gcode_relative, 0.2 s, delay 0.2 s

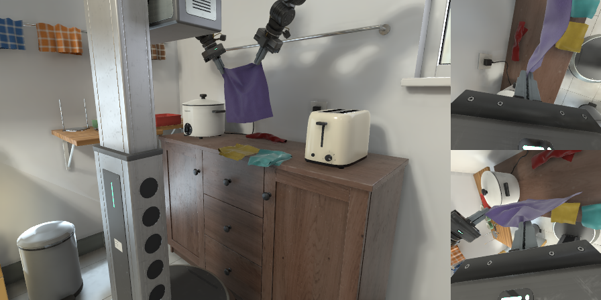R 478 -75 1191, 14 61 -78, 7 -79 -61, 2. L 502 146 1160, 36 -28 -89, -92 7 -39, 2. Base. Camera -528 -755 1080, 74 64 -23, 65 -76 -1

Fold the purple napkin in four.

T1 G91 G1 X0.6 Y1.2 Z-0.6 A0.2 B0.4 C-0.2 S0.0
T2 G91 G1 X0.7 Y0.9 Z0.3 A0.5 B-0.3 C0.1 S4.3
